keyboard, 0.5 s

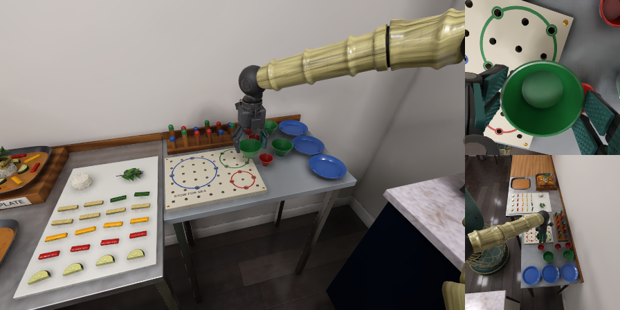R 63 464 632, 1 100 -1, 97 -1 25, 85. Base. Head -4 39. Camera 546, 0 63 78, 100 0 0

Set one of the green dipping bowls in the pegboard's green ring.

> a50 f21 w21 x6
